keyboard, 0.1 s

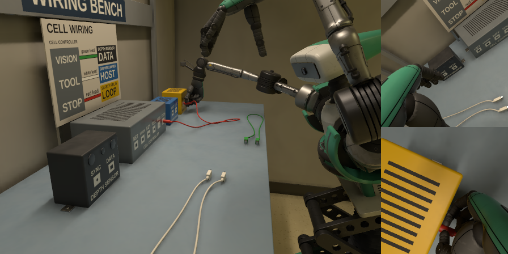R -24 325 1392, -45 67 -59, 16 71 69, 1, tips 16 35 106, 18 57 109, 7 46 63, -10 43 55, -22 42 50. L 94 29 632, 0 100 0, 98 0 -21, 96, tips 15 12 123, 21 -106 124, 4 -106 125, -13 -107 122, -28 -104 102. Base. Camera 370, 0 30 95, 100 0 0

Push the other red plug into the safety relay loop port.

R> a2 x1
